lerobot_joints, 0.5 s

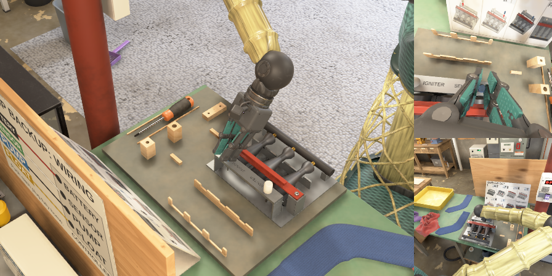R joints 127 64 41 128 60 67 93, 681 -378 117, 47 -21 -86, -41 -91 0, 15. Torso joints 611. Camera 1481 72 1108, -59 -37 -72, -54 84 1
{"j1.pos": 127.5, "j2.pos": 64.3, "j3.pos": 40.6, "j4.pos": 127.7, "j5.pos": 59.8, "j6.pos": 67.2, "j7.pos": 93.3, "grip.pos": 13, "t1.pos": 611.3}

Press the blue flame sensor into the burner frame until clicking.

{"j1.pos": 128.3, "j2.pos": 64.6, "j3.pos": 40.7, "j4.pos": 127.9, "j5.pos": 60.9, "j6.pos": 67.6, "j7.pos": 92.7, "grip.pos": 0, "t1.pos": 611.1}
